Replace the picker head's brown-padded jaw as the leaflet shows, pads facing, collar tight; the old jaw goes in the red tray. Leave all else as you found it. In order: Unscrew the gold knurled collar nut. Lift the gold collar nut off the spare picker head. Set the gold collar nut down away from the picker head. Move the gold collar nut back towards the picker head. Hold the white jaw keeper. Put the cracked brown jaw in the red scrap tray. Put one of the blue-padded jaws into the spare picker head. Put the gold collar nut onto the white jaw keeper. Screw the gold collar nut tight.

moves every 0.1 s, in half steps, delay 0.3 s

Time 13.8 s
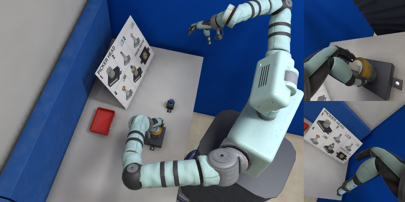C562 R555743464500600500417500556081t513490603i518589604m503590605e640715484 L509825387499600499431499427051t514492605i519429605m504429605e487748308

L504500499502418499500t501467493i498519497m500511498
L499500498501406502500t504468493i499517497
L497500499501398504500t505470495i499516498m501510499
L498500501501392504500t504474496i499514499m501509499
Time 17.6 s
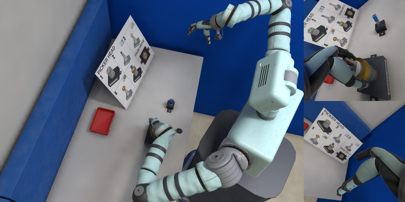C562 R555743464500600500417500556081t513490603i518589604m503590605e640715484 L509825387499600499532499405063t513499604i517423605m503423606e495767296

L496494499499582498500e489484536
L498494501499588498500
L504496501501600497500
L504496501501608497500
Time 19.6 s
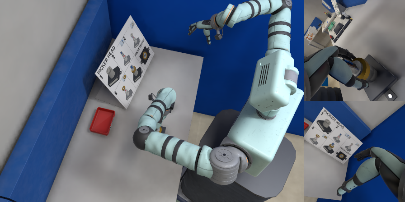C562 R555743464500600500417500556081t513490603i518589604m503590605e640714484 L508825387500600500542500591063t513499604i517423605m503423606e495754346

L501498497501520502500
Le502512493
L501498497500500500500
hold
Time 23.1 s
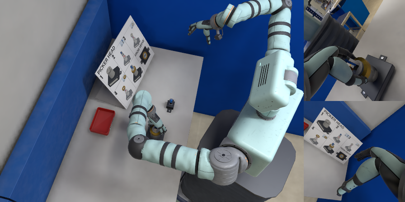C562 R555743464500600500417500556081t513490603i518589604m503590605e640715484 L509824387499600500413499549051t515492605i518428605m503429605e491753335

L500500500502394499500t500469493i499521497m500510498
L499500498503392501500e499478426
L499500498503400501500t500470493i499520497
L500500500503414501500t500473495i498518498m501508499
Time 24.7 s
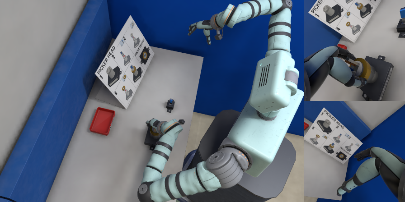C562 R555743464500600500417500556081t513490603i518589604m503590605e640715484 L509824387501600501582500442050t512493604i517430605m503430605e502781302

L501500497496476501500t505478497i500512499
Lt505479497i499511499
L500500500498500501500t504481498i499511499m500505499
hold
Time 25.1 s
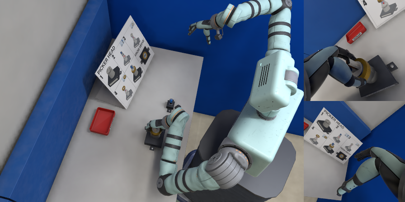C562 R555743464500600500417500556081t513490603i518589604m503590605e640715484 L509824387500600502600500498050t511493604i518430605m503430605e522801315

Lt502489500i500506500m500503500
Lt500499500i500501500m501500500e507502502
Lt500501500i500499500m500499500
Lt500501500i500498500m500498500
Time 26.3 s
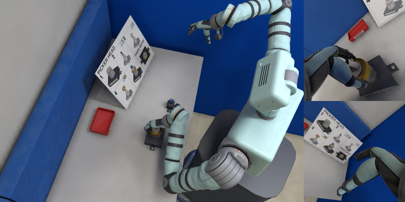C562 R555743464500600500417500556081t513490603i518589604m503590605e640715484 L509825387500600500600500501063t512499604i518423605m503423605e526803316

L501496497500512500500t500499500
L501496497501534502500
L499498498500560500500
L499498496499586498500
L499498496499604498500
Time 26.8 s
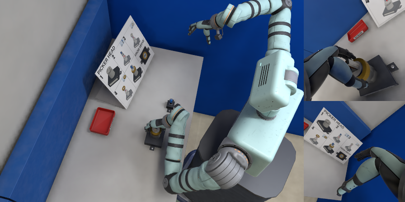C562 R555743464500600500417500556081t513490603i518589604m503590605e640715484 L509824387500600500600500498064t512499604i518423605m503423605e525803315

L501496497501610497500
L501494497501610497500
L501496497501610497500
L501496497501606497500e457402488
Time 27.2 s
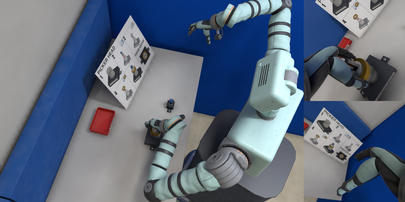C562 R555743464500600500417500556081t513490603i518589604m503590605e640715484 L509825387499600499581500442063t512499604i518423605m503423605e504784303

L499496498501602497500
L497494499501600497500
L496494499501596497500e476440545
L496494501500592500500
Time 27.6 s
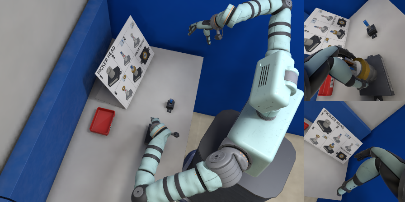C562 R555743464500600500417500556081t513490603i518589604m503590605e640715484 L509825387499600499513499401063t512499604i518423605m503423605e494764295

L501494502500598500500
L503494501501606497500
L503494501499608496500
L503496501499608498500
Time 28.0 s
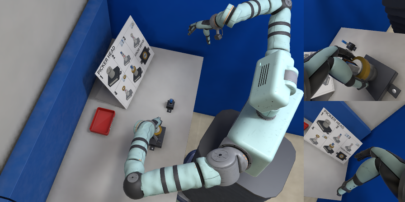C562 R555743464500600500417500556081t513490603i518589604m503590605e640714484 L508825387498600500444499417063t512499604i518423605m503423605e488751303

L503496501500608500500
L502496499498608501500
L504496499497610503500e514490593
L504496499499610503500
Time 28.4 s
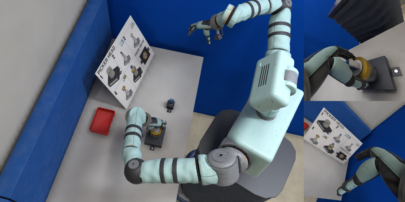C562 R555743464500600500417500556081t513490603i518589604m503590605e640714484 L508825387500600501401500483063t512499604i518423605m503423605e489756318

L502496499498608501500
L500496500498608501500
L502498499499610503500e518488551
L501498497499610503500
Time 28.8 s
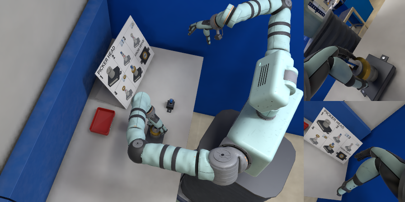C562 R555743464500600500417500556081t513490603i518589604m503590605e640715484 L509824387500600501420499560063t512499604i518423605m503423605e491755336

L501496497499608503500
L501496497499608503500
L501498497499608503500
L499498498501604502500
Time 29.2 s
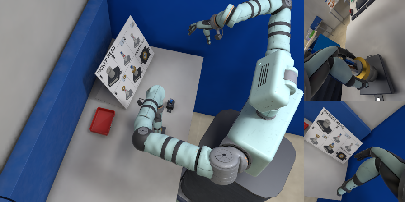C562 R555743464500600500417500556081t513490603i518589604m503590605e640715484 L509825387500600501480499598063t512499604i518423605m503423605e495753346

L501498497500588500500
L501498497501566502500
L501498497501538502500
hold
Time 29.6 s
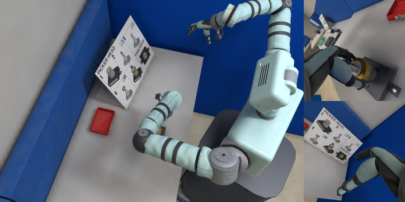C562 R555743464500600500417500556081t513490603i518589604m503590605e640715484 L508824387500600501565500576063t512499604i518423605m503423605e495757343

hold
Lt500497500i500503500m500502500
Lt500494500i500505500m500505500
L501496497i500505500
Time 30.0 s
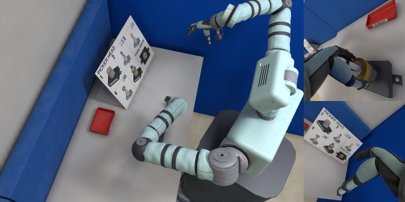C562 R555743464500600500417500556081t513490603i518589604m503590605e640715484 L509824387500600500586500551063t512499604i518423605m503423605e494761338

Lt500495500i500505500m500505500
Lt500495500i500505500m500505500
Lt501486499i500509500
Lt502470495i500519498m500509498
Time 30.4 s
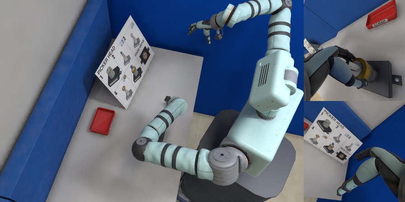C562 R555743464500600500417500556081t513490603i518589604m503590605e640715484 L509824387499600501586500551055t512494604i518427605m503427605e494761338

Lt504456486i499528494m501514496
Lt504459488i499527495m501514497
Lt504461488i499527494m501515497
Lt503466491i499524496m501513498
Lt502472494i499520497m501511498
Lt502480497i499515499m501508499
Lt501485498i499511499m500506499
L499498498500498500500t501489499i500508499m500504499
L499498498500478500500t501492500i500506500m500504500
L502498499500452500500t501490500i500507500
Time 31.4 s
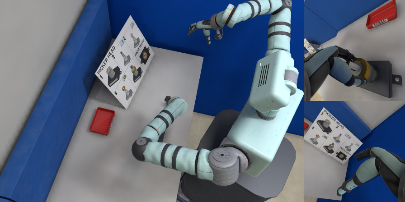C562 R555743464500600500417500556081t513490603i518589604m503590605e640715484 L509824387500600501586500551050t512491605i518429605m503429605e494761338

L502498499500426500500t502483498i499510499m501506499
L501498497500404500500t503474496i499517498m501510499
L501498497500394500500t504463490i499525495m501514497
L501498497502392499500m500514497
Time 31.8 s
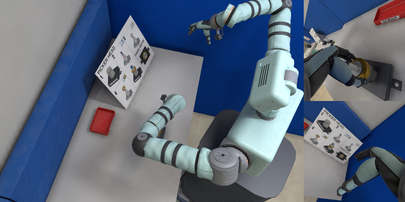C562 R555743464500600500417500556081t513490603i518589604m503590605e640715484 L509824387500600501571500571051t512492605i518428605m503428605e494758341

L501498497501392497500t504466491i499524496m500513497
L501498497501392497500t504470493i498521497m500512498
L501498497502392499500t503475495i498518498m500509499
L502498499502392499500t501481497i498514499m500507499
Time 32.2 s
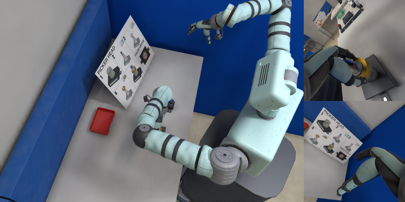C562 R555743464500600500417500556081t513490603i518589604m503590605e640715484 L509824387499600501509500600049t512491604i519429605m504429605e495751347

L500498500502392499500t500486498i499510499m501505499
L499498498501394497500t498490499i499508500m501504500
L501498497502394499500t498491500
L502498499502394499500t498489499i499510499
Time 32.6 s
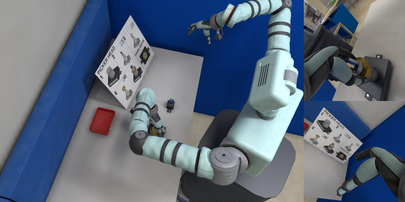C562 R555743464500600500417500556081t513490603i518589604m503590605e640715484 L509824387499600501426499567050t515491605i518428605m503429605e492751341

L500498500502394499500t499481498i499514499m500507499
L500500500502394499500t500471494i499519497m500510498e493492415
L500500500502392499500t501465491i499523496m500512497
L500500500502394499500m500511498
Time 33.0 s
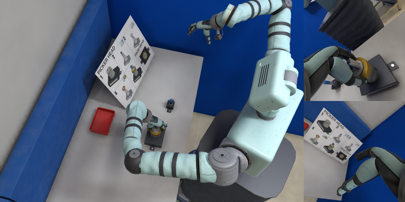C562 R555743464500600500417500556081t513490603i518589604m503590605e640715484 L509824387499600500400499502051t514493605i518429605m504429606e488753324

L500500500503406501500t501468492i499521496m500510498
L500500500503420501500t500472494i499519497m500509498
L504500499502426499500t499477496i498515498m500507499e504498475
L506500500501422497500t499483498i498511499m500505500e521562452
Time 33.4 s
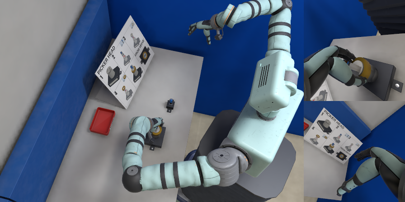C562 R555743464500600500417500556081t513490603i518589604m503590605e640715484 L508824387499600499430499429049t514491605i519429605m504430605e487749307

L502500499500412500500t500488499i499507500m500503500
L499500498501402502500t503490500i500504500m501501500
L500500500501394504500
L500500500501390504500t502486499i499508499m500504499
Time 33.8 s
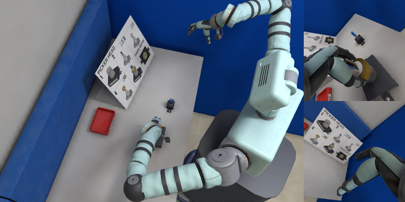C562 R555743464500600500417500556081t513490603i518589604m503590605e640715484 L509824387501600499491499400050t511493604i518430605m503430605e489751299

L500500500501390502500t502478497i499513499m500507499
L500500500501392502500t503468493i499520497m500510498
L500500500499392503500t504466492i499521497m500510498
L500498500497406503500t504467493i499519497m500509499
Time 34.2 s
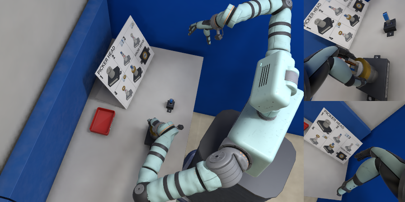C562 R555743464500600500417500556081t513490603i518589604m503590605e640715484 L509824387501600500557500418051t512493604i518429605m504429605e496770298

L501498502497428503500t504470494i498518498e607600561
L502500499497458503500t504473495i499516498m501507499
L501500497497484503500t505478497i499512499m501505499e545532520
Lt504483498i499510499m501504499
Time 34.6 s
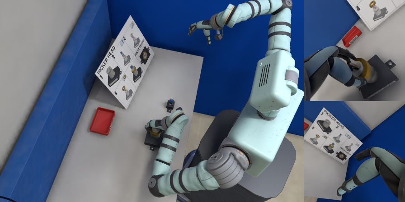C562 R555743464500600500417500556081t513490603i518589604m503590605e640715484 L509824387501600501599499488050t511493605i518431605m503430605e511792311

Lt504487499i499507500m501503500
Lt503489500i499506500m500502500
Lt501495500i500503500m500501500
Lt499500500i501500500m499500500e508504504
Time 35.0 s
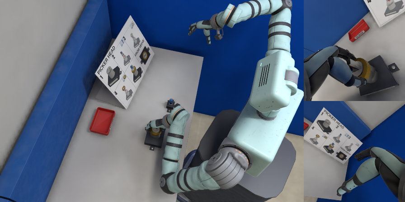C562 R555743464500600500417500556081t513490603i518589604m503590605e640715484 L509824387500600501600500502050t512493604i518430605m503430605e523802316

Lt499500500i500499500m500499500
Lt500501500i500498500m500498500
L502498499t500501500i500498500m501497500
Lt500503500i500496500m500496500
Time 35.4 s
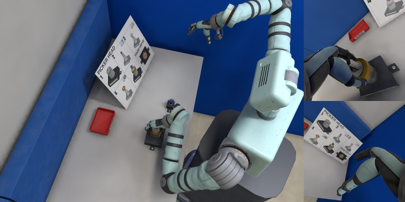C562 R555743464500600500417500556081t513490603i518589604m503590605e640715484 L508824387500600501600500502053t512495604i518429605m503429605e523802316

L502498499500500500500t501506500i500494500m500494500
Lt501505500i500496500m500496500
Lt501502500
Lt501499500
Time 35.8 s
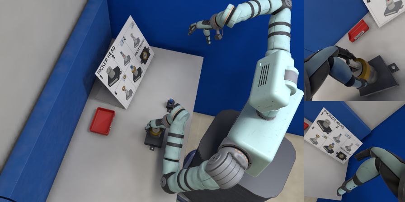C562 R555743464500600500417500556081t513490603i518589604m503590605e640715484 L509824387500600500600500501058t512497604i518426605m503426605e524802316

hold
L501496497e506504500
L501496497500518500500t500499500e473484484
L501496497500542500500
L499498496500566500500
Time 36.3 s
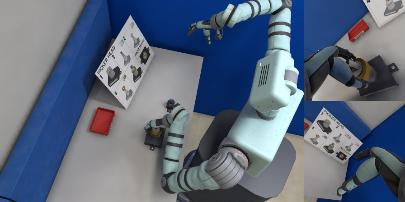C562 R555743464500600500417500556081t513490603i518589604m503590605e640715484 L509824387500600500600500501064t513499604i518423605m503423605e524803316

L499498496500588500500
L499496496499600498500
L501496497499604498500
L501496497501604497500
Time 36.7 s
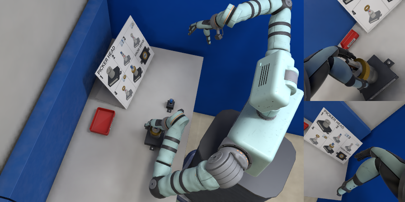C562 R555743464500600500417500556081t513490603i518589604m503590605e640715484 L509824387499600500596501473063t513499604i518423605m503423605e511793310

L501496497501604497500
L501496497501604497500
L501496497501604497500
L497494499501600497500
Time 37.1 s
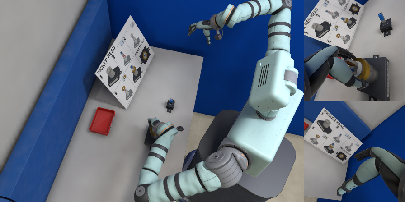C562 R555743464500600500417500556081t513490603i518589604m503590605e640715484 L509824387499600499542500409063t513499604i518423605m503423605e497773297

L494494500499592498500
L494494502500590500500
L501494502499596498500
L504494501501602497500
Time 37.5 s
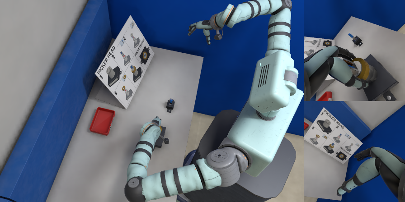C562 R555743464500600500417500556081t513490603i518589604m503590605e640715484 L509825387499600500468499405063t513499604i518423605m503423605e490754298

L504494499501604497500
L502496499499594498500
L503496501497576499500
L503496501498552501500
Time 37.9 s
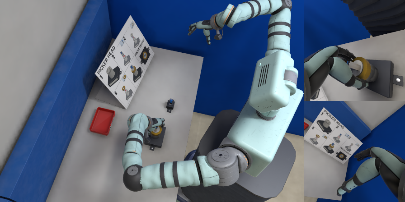C562 R555743464500600500417500556081t513490603i518589604m503590605e640715484 L508824387499600501413499451063t513499604i518423605m503423605e488753308

L502496499498524501500
hold
hold
hold
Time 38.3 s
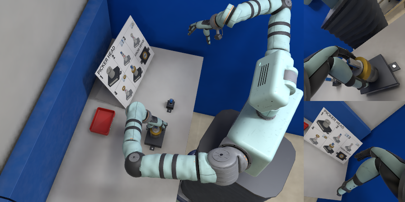C562 R555743464500600500417500556081t513490603i518589604m503590605e640715484 L509824387500600501400500496063t513499604i518423605m503423605e489755321

Lt500495500i500504500m500505500
hold
Lt500495500i500504500m500505500
Lt500495500i500504500m500505500
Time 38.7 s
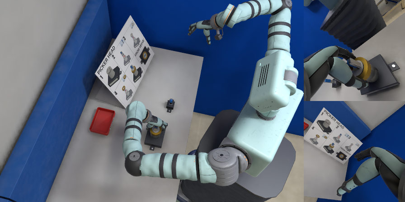C562 R555743464500600500417500556081t513490603i518589604m503590605e640715484 L509824387500600500400500499063t513499604i518423605m503423605e489755322

Lt500495500i500505500m500505500
Lt500495500i500503500m500502500
Lt501478497i499513499m500506499
Lt503463491i499523496m500512497
Lt504458487i499528495m500514497
Lt504462489i499525495m501513497
Lt503465491i499524496
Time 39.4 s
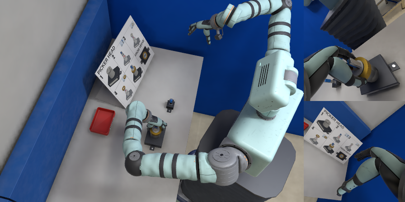C562 R555743464500600500417500556081t513490603i518589604m503590605e640715484 L509824387500600500400500499051t513492604i518428605m503429605e489755322

Lt503471494i500520497m501511498
Lt502479497i500515499m500508499
Lt502485498i500510499m500506499
L501498497500490500500t501489499i499508500m500505500
L501498497502468499500t501491500i499506500m501504500
L501498496503442501500e496494453
L501498496501418502500t501485498i500509499m500505499
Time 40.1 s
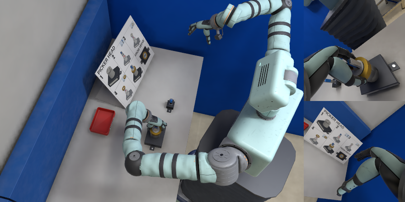C562 R555743464500600500417500556081t513490603i518589604m503590605e640715484 L509824387500600500400500498050t513492605i518429605m503430605e489755322

L501500497500406500500t502476496i500515498m500508498
L499500498502400499500t504465491i499522496m500512497
L499500496502402499500t504463490i499523496
L501500497502410499500t504467492i499520497
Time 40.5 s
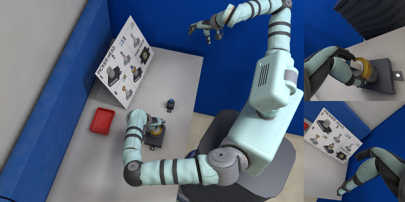C562 R555743464500600500417500556081t513490603i518589604m503590605e640715484 L509824387499600500409499459051t512493605i518429605m503430605e488753313

L506500498502414499500t503472495i499518498m501509499e510518462
L506500498501412497500t503478496i499514499m501507499
L504500499502406499500t504484499i499509500m501505500
L504500501501402502500t505489499i499506500m500504500
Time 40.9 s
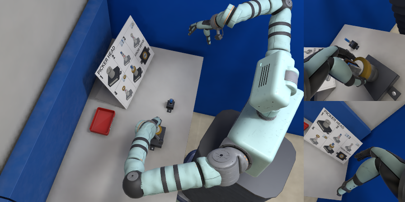C562 R555743464500600500417500556081t513490603i518589604m503590605e640715484 L508824387499600500466499406049t512491604i518429605m503431605e488748302

L503500501501398502500t504491500i499505500m500503500
L503500501503396501500
L503500501503400501500t503486499i500508500m501505500
L503498501501416502500t503477497i500513499m501507499
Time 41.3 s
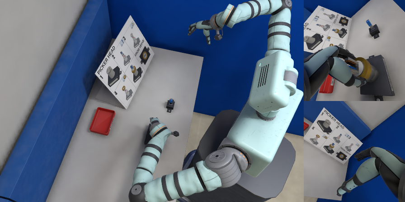C562 R555743464500600500417500556081t513490603i518589604m503590605e640715484 L508824387500600499535499406050t512492604i518429605m503430605e493763295

L503498503499436503500t504467492i500520497m501511498
L503498503499464503500t504466492i499521497
Lt505467492i499519497
Lt506471494i499517497m500509498
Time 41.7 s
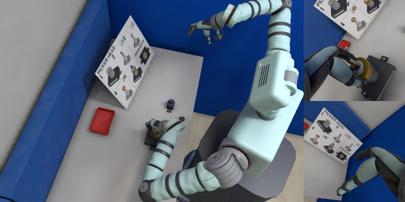C562 R555743464500600500417500556081t513490603i518589604m503590605e640715484 L508824387501600501586500449050t512493605i518430605m503431605e501781303

L501498502500498500500t506476496i500514499m500508499
Lt505481498i500511499m501506499
Lt504486499i500508500m501504500
Rt500502501i500498501m500498500 Lt504490500i499505500m501502500
